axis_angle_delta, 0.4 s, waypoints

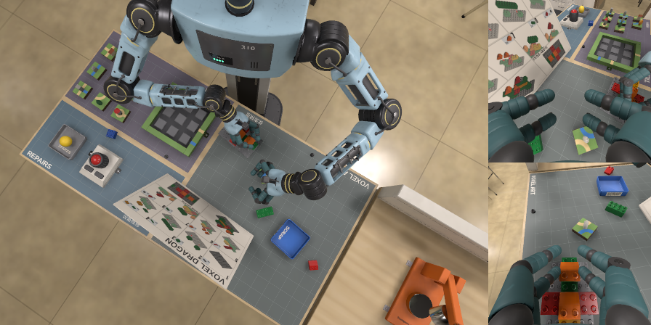R 273 81 102, 35 63 -69, 88 -48 0, 22, tips 19 -19 131, 19 19 131, -19 21 131, -19 -21 131. L 429 113 181, 6 -77 -64, -100 -9 0, 34, tips 19 25 109, 19 -25 110, -19 -25 110, -19 25 110. Base. Camera 510 110 1115, -15 -4 -99, -20 98 -1

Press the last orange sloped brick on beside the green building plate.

right position: -0.2 0.0 -0.4; rotation: -0.68 0.00 0.73 0.3; gripper: 2.2; thumb: 0.0 -0.1 0.0; index: 0.0 0.0 0.0; middle: 0.0 -3.5 -1.9; ring: 0.0 3.5 -1.8
left position: 0.0 0.0 0.0; gripper: 3.4; thumb: 0.0 0.0 0.0; index: 0.0 0.0 0.0; middle: 0.0 0.0 0.1; ring: 0.0 0.1 0.0
base: 0.0 0.0 0.0
